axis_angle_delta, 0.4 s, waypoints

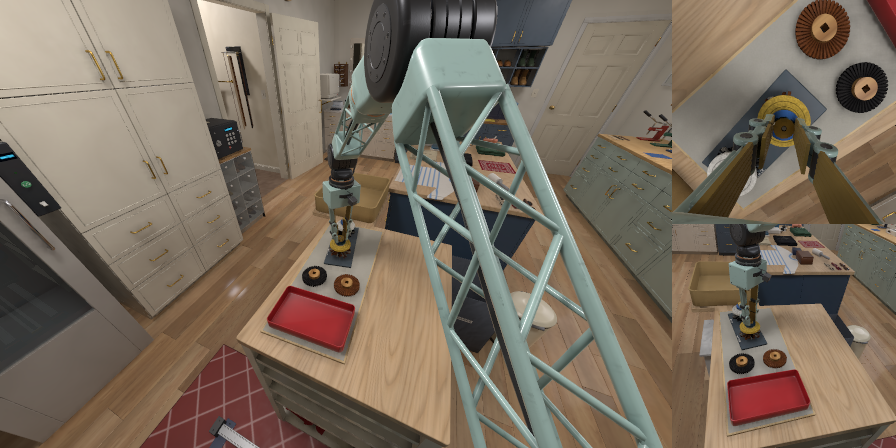R 751 499 125, 0 0 -100, -71 70 0, 31. Camera 61 243 719, 75 30 -59, 37 -93 0

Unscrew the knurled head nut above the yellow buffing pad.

position: 0.0 0.0 0.0; rotation: 0.00 0.00 1.00 4.5; gripper: 2.0
